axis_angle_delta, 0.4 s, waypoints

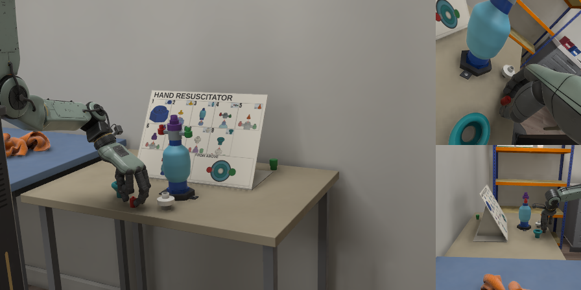R 367 -116 787, 0 0 -100, -17 -99 0, 33, tips 19 30 148, 31 82 150, 8 82 150, -13 48 80. Base. Camera -890 -992 1328, 87 42 -25, 42 -91 -4

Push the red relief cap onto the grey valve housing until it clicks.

position: 0.0 0.0 -0.2; rotation: 0.50 -0.86 0.06 0.1; gripper: 2.5; thumb: 0.0 0.5 0.0; index: 0.0 -0.6 0.0; middle: 0.0 -0.5 0.0; ring: 0.0 0.0 0.0
